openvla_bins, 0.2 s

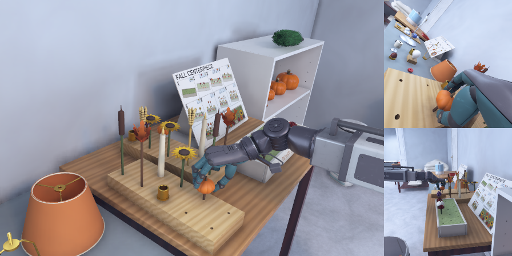R 36 149 840, -46 81 37, -87 -32 -37, 41, tips 15 17 122, 24 74 123, 6 74 123, -8 30 71, -17 31 64. Base. Camera 579, 9 -90 -42

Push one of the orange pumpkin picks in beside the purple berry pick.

129 114 122 128 128 128 72 128 128 128 128 128 128 128 128 128 128 128 128 128 128 128 128 128 128
